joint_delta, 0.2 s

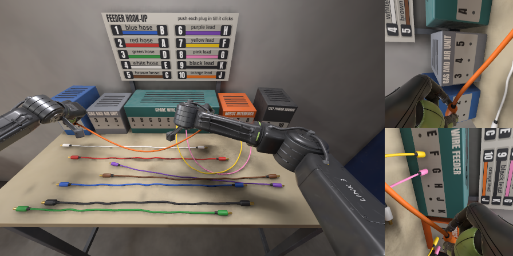R joints 83 10 -81 85 23 -104 33, 597 -71 149, 22 -69 -69, 97 25 6, 1, tips 10 37 123, 16 63 126, 7 45 62, -10 43 56, -22 42 51. L joints 79 68 -73 90 42 -60 -3, 596 516 156, 22 68 -70, -95 31 0, 4, tips 15 -34 124, 15 -62 125, 7 -45 63, -10 -43 55, -22 -42 51. Torso joints 394. Base. Camera 111 5 515, 79 1 -62, 1 -100 0

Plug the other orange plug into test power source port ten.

R521568516614500492478499t509530485i504467484m500500500r500500500l500500500 L537507524570551450457496t503471487i506530485m500500500r500500500l500500500 B500500500
